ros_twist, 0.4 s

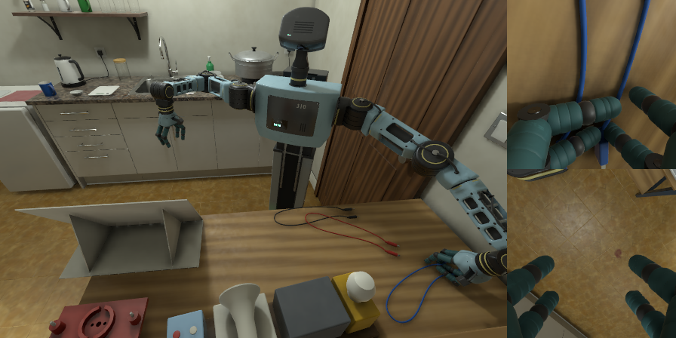R 236 -500 171, 0 -1 -100, 98 -22 0, 64, tips 19 -40 131, 19 40 131, -19 40 131, -19 -39 131. L 364 595 5, -31 -27 -91, -54 -74 40, 11, tips 19 40 131, 19 13 111, -19 1 124, -19 17 131. Base. Camera 942 157 697, -74 -28 -61, -36 93 2

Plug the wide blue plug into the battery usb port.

right_twist: {linear: {x: 0.000, y: 0.001, z: 0.001}, angular: {x: 0.00, y: 0.00, z: 0.00}}
right_gripper: {position: 0.064}
right_thumb: {thumb_x: 0.000, thumb_y: 0.000, thumb_z: 0.000}
right_index: {index_x: 0.000, index_y: 0.000, index_z: 0.000}
right_middle: {middle_x: 0.000, middle_y: 0.000, middle_z: 0.000}
right_ring: {ring_x: 0.000, ring_y: 0.000, ring_z: 0.000}
left_twist: {linear: {x: 0.000, y: 0.000, z: 0.027}, angular: {x: 0.00, y: 0.00, z: 0.00}}
left_gripper: {position: 0.010}
left_thumb: {thumb_x: 0.000, thumb_y: 0.000, thumb_z: 0.000}
left_index: {index_x: 0.000, index_y: 0.000, index_z: 0.000}
left_middle: {middle_x: 0.000, middle_y: 0.000, middle_z: 0.000}
left_ring: {ring_x: 0.000, ring_y: 0.000, ring_z: 0.000}
cmd_vel: {linear: {x: 0.000, y: 0.000}, angular: {z: 0.000}}
